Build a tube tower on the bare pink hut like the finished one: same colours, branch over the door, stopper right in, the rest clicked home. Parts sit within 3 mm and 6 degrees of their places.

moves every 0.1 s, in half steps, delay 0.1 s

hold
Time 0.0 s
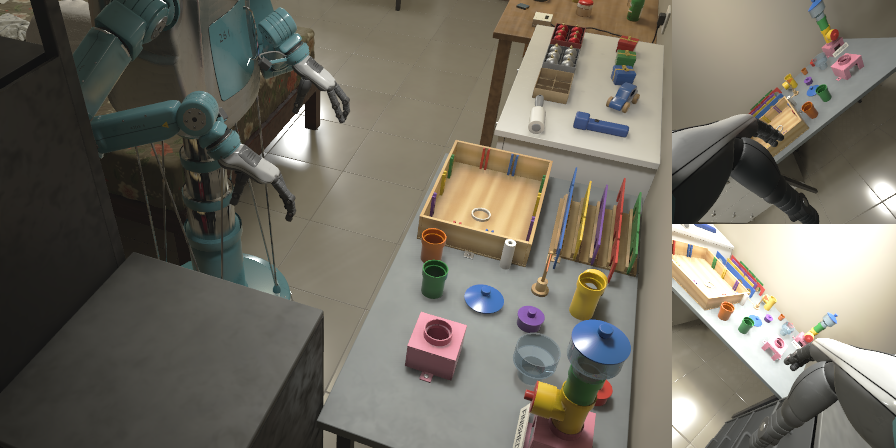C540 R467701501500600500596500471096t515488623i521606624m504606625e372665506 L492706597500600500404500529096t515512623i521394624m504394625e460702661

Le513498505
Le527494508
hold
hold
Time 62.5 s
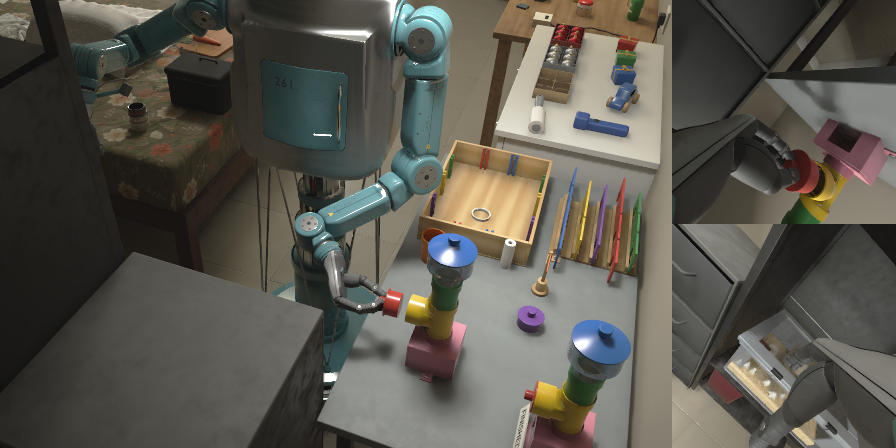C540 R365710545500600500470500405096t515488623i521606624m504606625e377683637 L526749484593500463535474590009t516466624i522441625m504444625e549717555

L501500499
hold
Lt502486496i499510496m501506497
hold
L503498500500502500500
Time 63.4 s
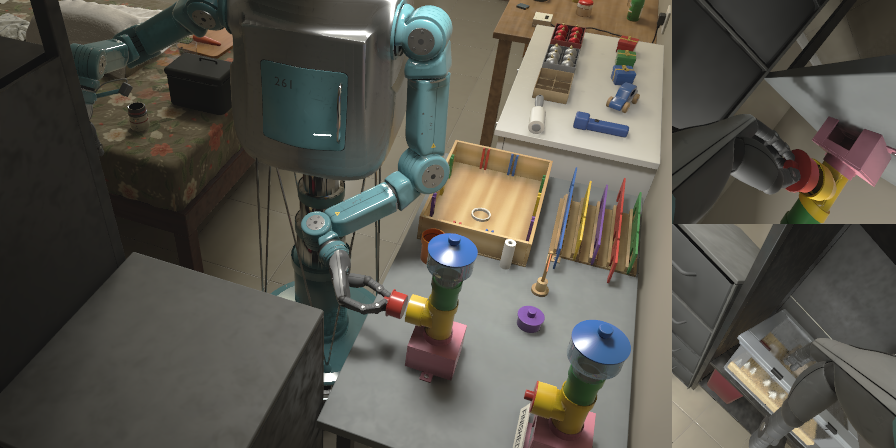C540 R365710545500600500470500405096t515488623i521606624m504606625e377683637 L529748484591499459539475588009t516466624i522441625m505444625e553717556

L520500489500496500500
L517500489501492501500
L522500488501490501500
L527502485
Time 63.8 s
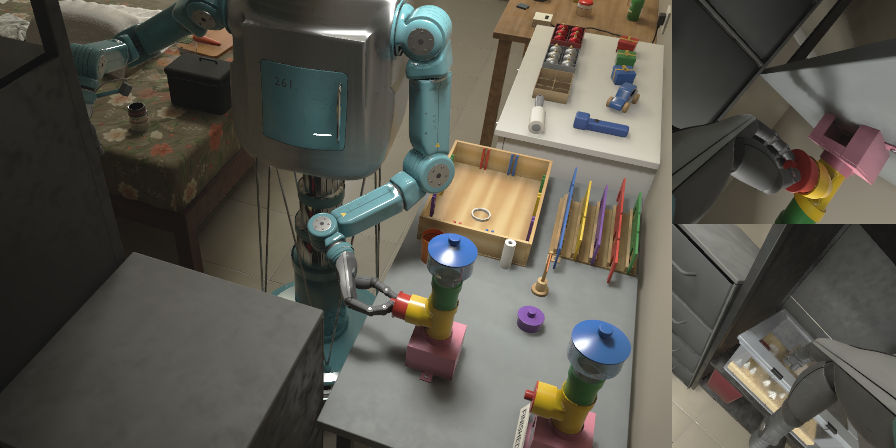C540 R365710545500600500470500405096t515488623i521606624m504606625e377683637 L532748482592500461538475589009t517467624i522442624m505445624e555717555

L530502485500496500500t501484494i499508497m500504498
L529500487
L529500487
L532500487
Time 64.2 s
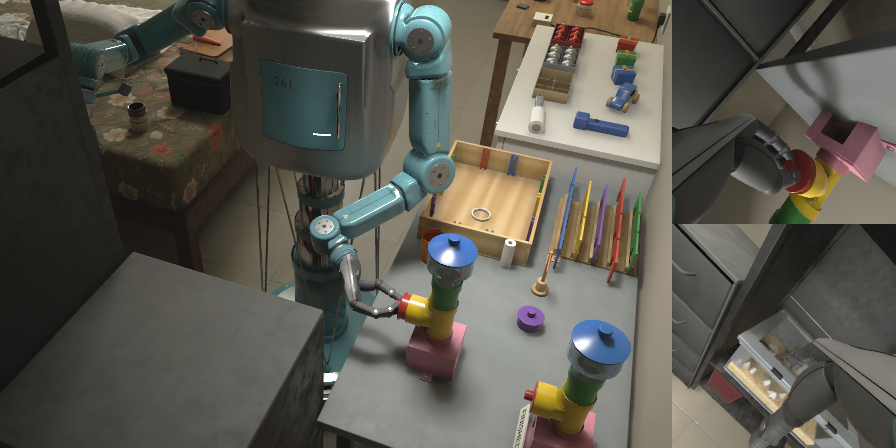C540 R365710545500600500470500405096t515488623i521606624m504606625e377683637 L534748481593501463536475590009t517467624i522442624m504445624e556716555

L532500487e523496489
L530500488
L530500488
L530500488
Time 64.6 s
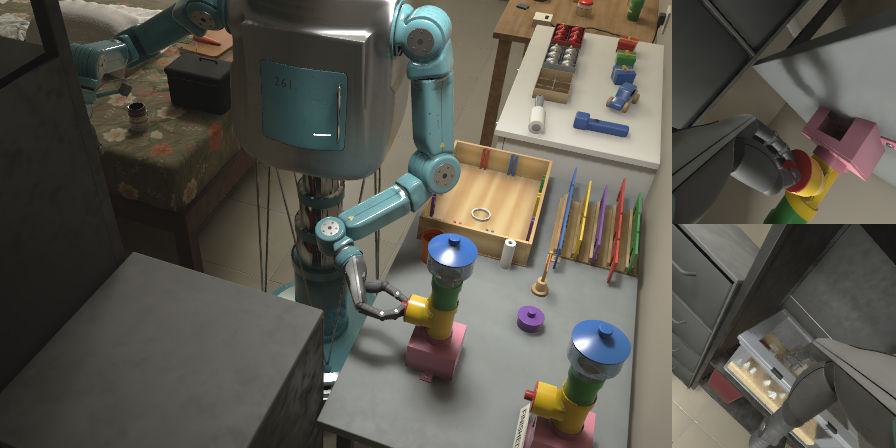C540 R365711545500600500470500405096t515488623i521606624m504606625e377683637 L537748480593501463536475590009t517467624i522442624m504445624e558716554

hold
L522500491
L506500497
L499500501
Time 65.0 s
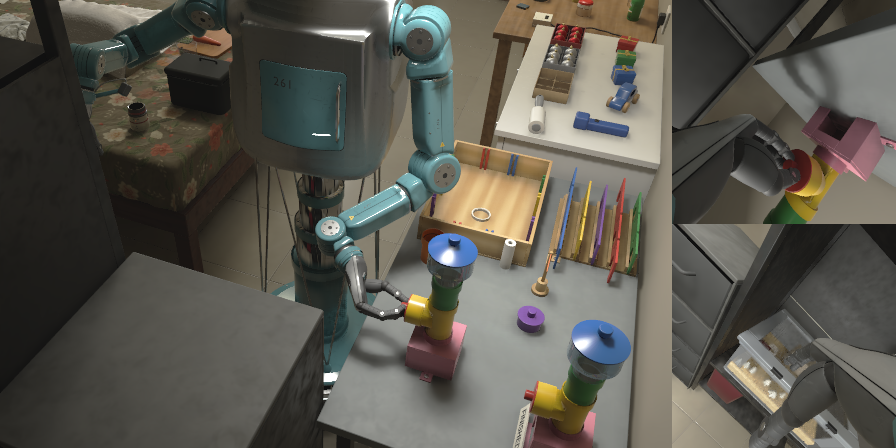C540 R365711545500600500470500405096t515488623i521606624m504606625e377683637 L537748480593501464535474590009t517467624i522442624m504444624e558716554

L499500501
L499500501
hold
hold
hold
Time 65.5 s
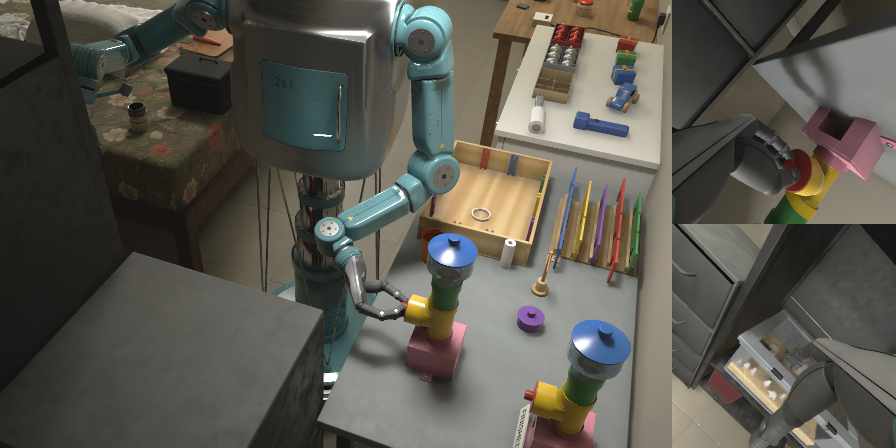C540 R365710545500600500470500405096t515488623i521606624m504606625e377683637 L537748480593500464535475590009t517466624i522441625m504444625e558716554

hold
hold
L497502503
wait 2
Lt500492498i499505499m500503499
Lt500499500i500501500m500501500
Lt500501500i500499500m500499500
Lt500501500i500499500m500498500
L499500501t500502499i500498499m500498499
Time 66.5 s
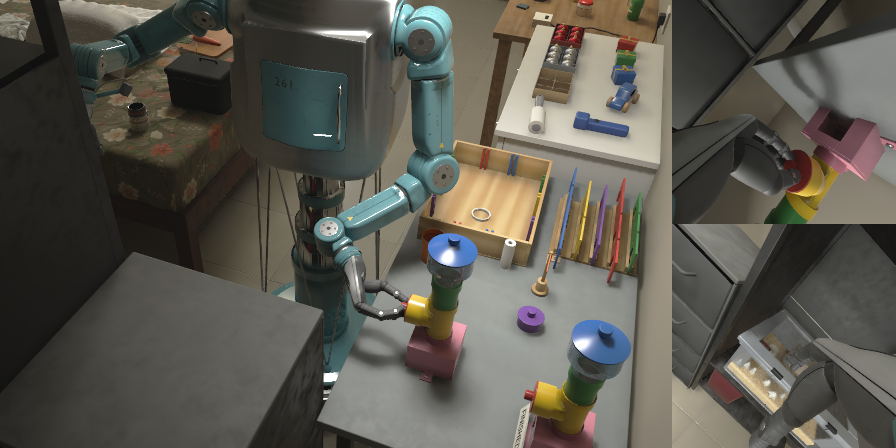C540 R365710545500600500470500405096t515488623i521606624m504606625e377683637 L537749480593500464535475590012t516468624i522439625m504442625e558716554

Lt500502500i500497500m500497500
Lt500508500i500491500m500488500
Lt499513501i500486501m500482500
Lt499517500i500483500m500481500
Lt499512500
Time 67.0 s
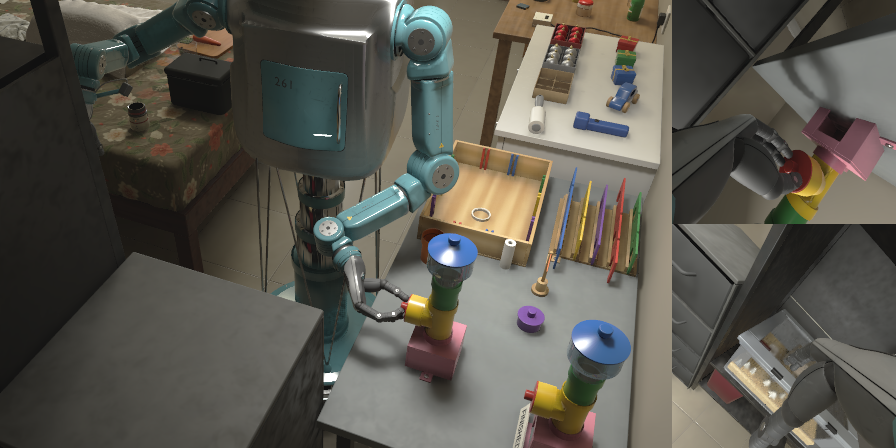C540 R365710545500600500470500405096t515488623i521606624m504606625e377683637 L536749480593500464535475590028t516475624i522431625m504432625e557716554

hold
Lt500503500
hold
hold
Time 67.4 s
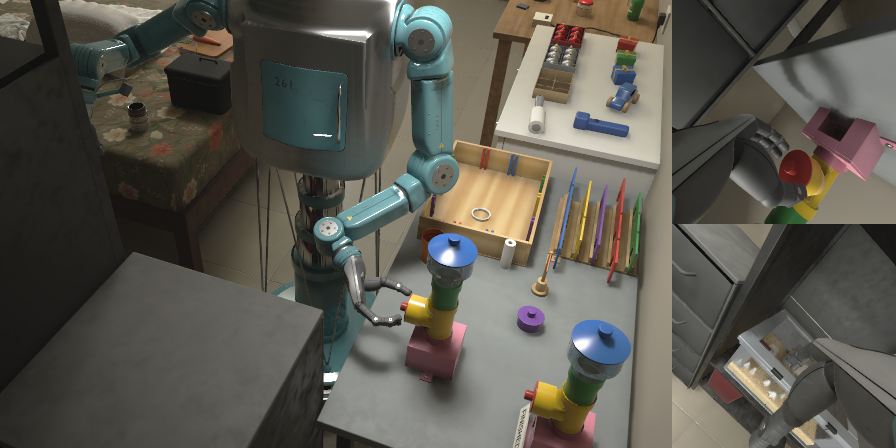C540 R365710545500600500470500405096t515488623i521606624m504606625e377683637 L536749480593500464535475590053t515487624i522419625m504420625e557716554

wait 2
L496500501
L484500507
L467496514
L451484524
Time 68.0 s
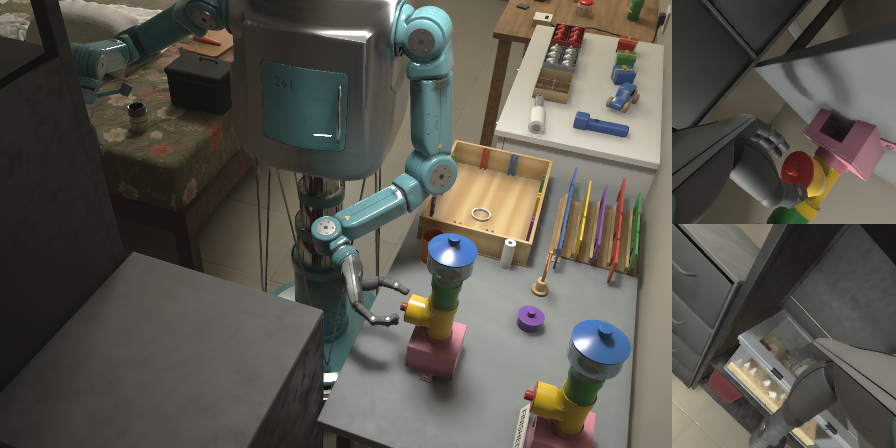C540 R365710545500600500470500405096t515488623i521606624m504606625e377683637 L534748481593500464535475590053t515487624i522419625m504419625e556716554

L444468531
L444450536
L454448535
L467462526
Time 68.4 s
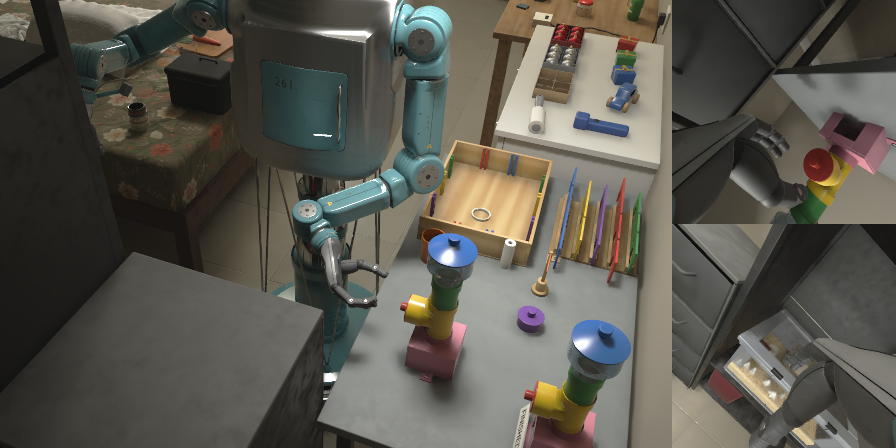C540 R365710545500600500470500405096t515488623i521606624m504606625e377683637 L522739489593501464535475590053t515487624i522419625m504419625e549717557

L481478515
hold
L499498501
hold
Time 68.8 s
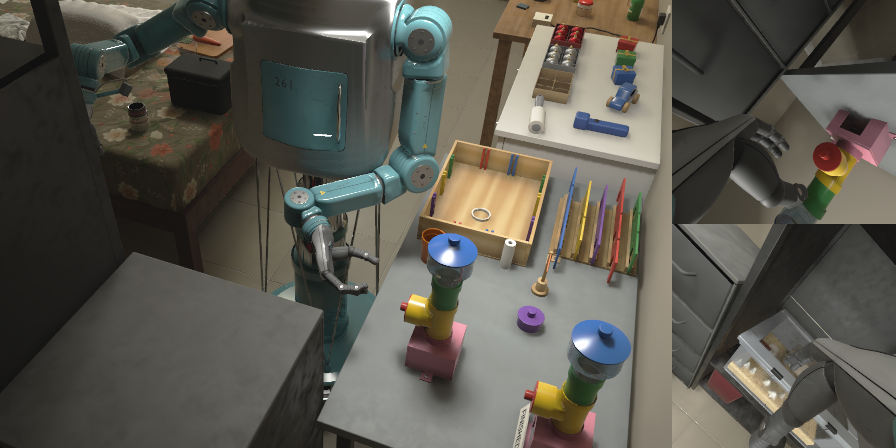C540 R365710545500600500470500405096t515488623i521606624m504606625e377683637 L519737491593500464535475590053t515487624i522419625m504419625e547718558

hold
hold
hold
L501500499
hold
L501500499
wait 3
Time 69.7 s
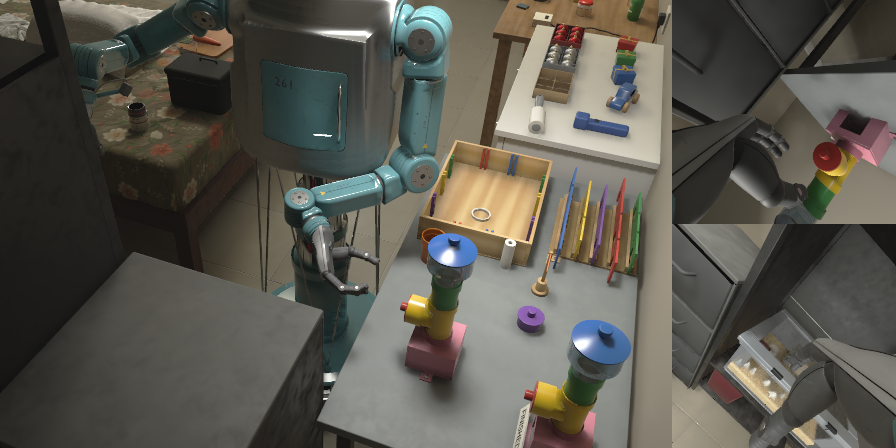C540 R365710545500600500470500405096t515488623i521606624m504606625e377683637 L520737490593500464535475590053t515487624i522419625m504419625e547717558

hold
hold
hold
hold
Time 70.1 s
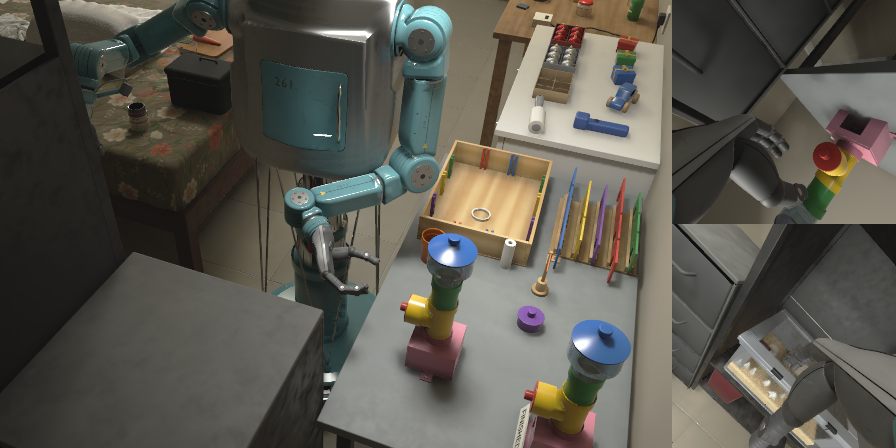C540 R365710545500600500470500405096t515488623i521606624m504606625e377683637 L520737490593500464535475590053t515487624i522419625m504419625e547717558

done
